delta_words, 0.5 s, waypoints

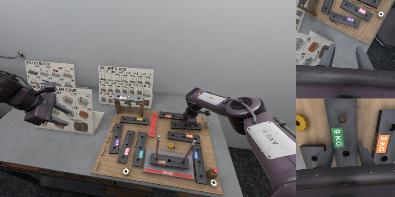R 264 726 487, 1 100 0, -6 0 -100, 50. L -322 404 307, 30 92 23, 22 17 -96, 45. Base. Camera 761, 0 70 71, 100 0 0

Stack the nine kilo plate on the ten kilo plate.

R left 1 up 22 near 2 ccw 2 close 10 L away 1 tipaway 0 B500500500
